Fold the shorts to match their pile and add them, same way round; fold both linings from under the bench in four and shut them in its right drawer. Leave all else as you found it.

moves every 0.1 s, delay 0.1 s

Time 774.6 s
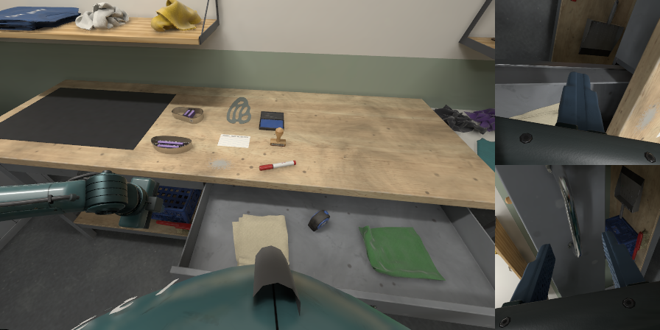C545 R565656263479526594505597475043e618584230 L436624328504591542509458590000e372549273 E506546

R499504522500500500493
R498504519
R498504514500500500492
R498502508
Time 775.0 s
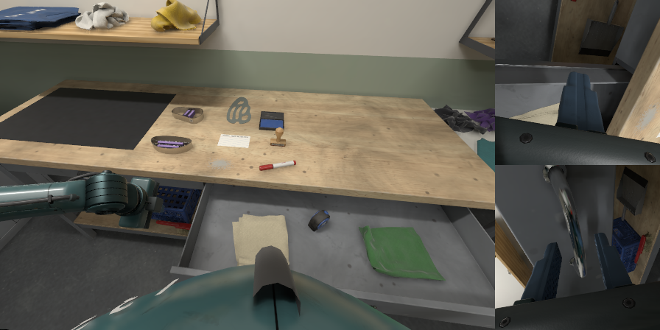C545 R564658272479526594505597475028e618584233 L436624328504591542509458590000e372549273 E506546

hold
hold
R500500499500500500493
hold
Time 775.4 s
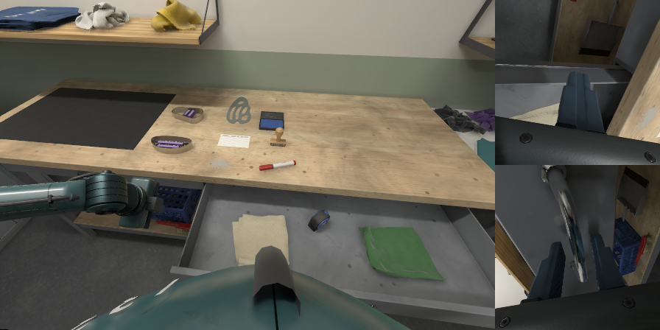C545 R564658272479526594505597475021e618584233 L436624328504591542509458590000e372549273 E506546

R500500500500500500493
hold
R500500500500500500494
hold
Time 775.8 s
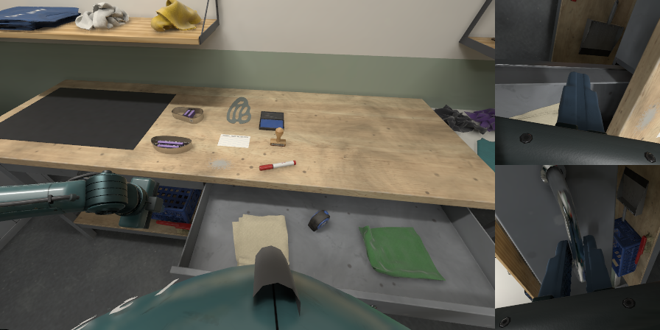C545 R564658272479526594505597475013e618584233 L436624328504591542509458590000e372549273 E506546

hold
hold
R500499500500500499495
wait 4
R500498500
hold
hold
R500498503
R501499505
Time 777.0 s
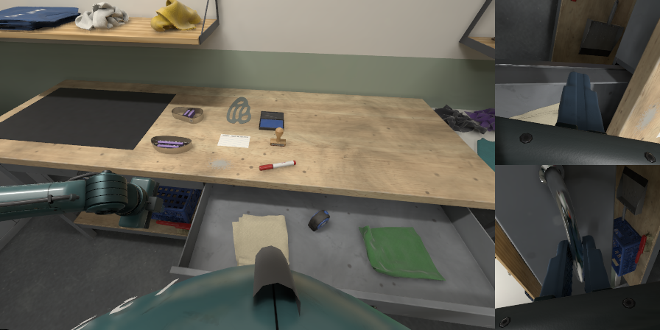C545 R564658272479526594505596474012e618584233 L436624328504591542509458590000e371549273 E506546

R501499510e501498507
R502499515
R502499520
R503499523
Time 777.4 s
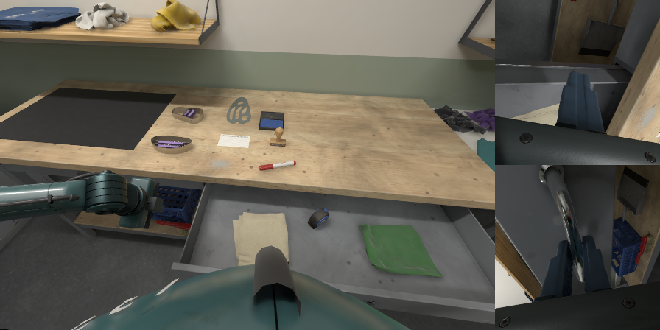C545 R564658276479526594504596474012e618584235 L436624328504591542509457590000e371549273 E506546

R503499526
R503499529
R504499532
R504500535
